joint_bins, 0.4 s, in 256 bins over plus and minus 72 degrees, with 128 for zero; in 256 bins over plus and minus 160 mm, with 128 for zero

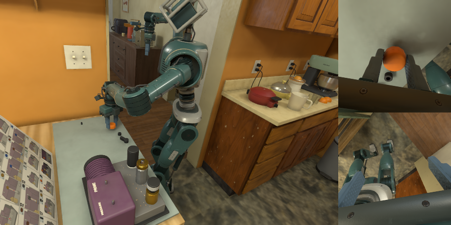R joints 0 123 35 136 -44 86 -125, 252 -244 345, 0 0 -100, 0 -100 0, 110. L joints 71 58 -92 118 72 -79 25, 375 230 43, 0 0 -100, -61 -79 0, 37. Torso joints 463. Base. Camera 157 1067 604, -8 -88 -47, -99 1 13

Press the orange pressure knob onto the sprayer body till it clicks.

128 128 128 128 128 128 128 255 133 152 136 136 139 122 126 63 128 128 128 128
